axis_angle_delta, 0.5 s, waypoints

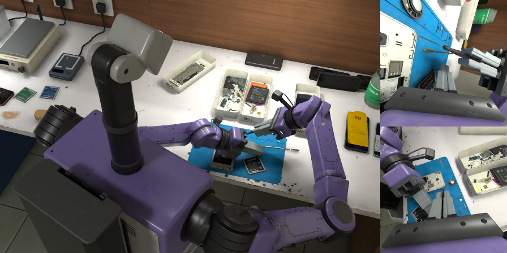R 549 -70 77, -15 69 -71, 98 22 1, 7. L 512 -94 33, 57 -67 -47, 23 -42 88, 0. Base. Camera -346 -445 1165, 54 39 -75, 58 -81 0

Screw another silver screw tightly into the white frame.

right position: 0.0 0.1 -0.5; gripper: 0.0
base: 0.0 0.0 0.0
